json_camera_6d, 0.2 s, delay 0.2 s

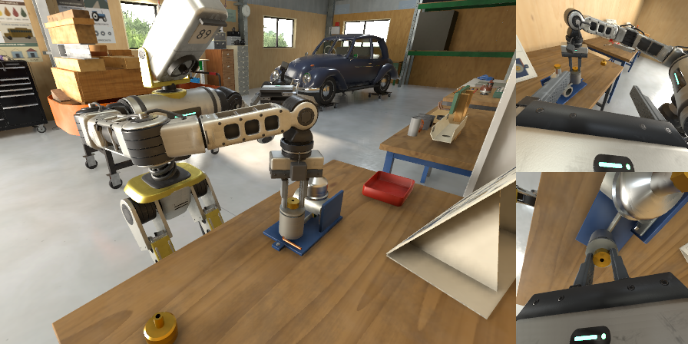R 82 70 621, 0 90 43, 100 -2 5, 29. L 41 -212 835, -27 58 -77, -96 -8 27, 110. Base. Camera 1317, 0 -90 -43
{"right": {"position": [0.082, 0.070, 0.621], "rotation": [-0.054, -0.430, 0.901, 0.999, -0.022, 0.049], "gripper": 0.029}, "left": {"position": [0.041, -0.212, 0.835], "rotation": [-0.089, -0.812, -0.576, -0.960, -0.085, 0.267], "gripper": 0.110}, "base": [0.000, 0.000, 0.000]}

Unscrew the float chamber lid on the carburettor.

{"right": {"position": [0.082, 0.068, 0.620], "rotation": [-0.857, -0.219, 0.465, 0.514, -0.369, 0.774], "gripper": 0.000}, "left": {"position": [0.041, -0.212, 0.835], "rotation": [-0.089, -0.813, -0.576, -0.960, -0.085, 0.267], "gripper": 0.110}, "base": [0.000, 0.000, 0.000]}
